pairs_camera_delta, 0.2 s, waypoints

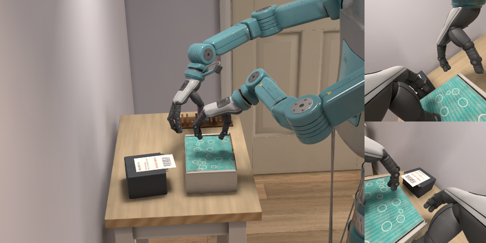R 32 7 1895, 29 94 18, -87 33 -36, 82, tips 15 -2 125, 21 95 125, 4 97 125. L 83 37 1795, -17 82 54, 98 11 15, 49, tips 15 -14 125, 22 -78 126, 4 -78 126. Base. Camera 1798, -4 -89 -45

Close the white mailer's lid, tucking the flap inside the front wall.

R: position x=+3 y=-8 z=-9 rotation rx=+3.4 ry=+0.0 rz=+2.9 grip=-20 thumb thumb_x=+0 thumb_y=+11 thumb_z=+0 index index_x=+0 index_y=-12 index_z=+0 middle middle_x=+0 middle_y=-12 middle_z=+0 | L: position x=-15 y=+6 z=-19 rotation rx=-2.7 ry=-5.3 rz=+6.2 grip=-14 thumb thumb_x=+0 thumb_y=-9 thumb_z=+0 index index_x=+0 index_y=+8 index_z=+0 middle middle_x=+0 middle_y=+6 middle_z=+0 | base forward=+0 left=+0 turn_left=+0.0
